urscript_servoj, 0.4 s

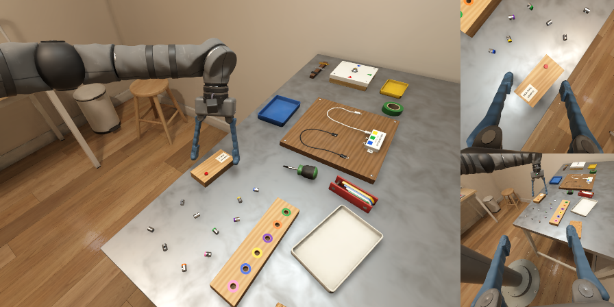R joints -10 42 31 142 -108 98 -56, 350 -223 1057, 37 80 -48, 90 -43 -3, 124. L joints 70 32 -70 46 -123 114 -149, 625 282 846, -22 -35 -91, -84 54 0, 104. Camera 514 -181 1319, 23 68 -70, 93 -36 -5
servoj([-0.1794, 0.7411, 0.5401, 2.4843, -1.8899, 1.7022, -0.9848]) # right
rq_move(0) # right
servoj([1.2215, 0.5541, -1.2217, 0.8030, -2.1541, 1.9928, -2.5953]) # left
rq_move(41) # left

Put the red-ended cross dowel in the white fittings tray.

servoj([1.1673, 0.5365, -1.1625, 0.7346, -2.1177, 1.9220, -2.5006]) # left
rq_move(62) # left
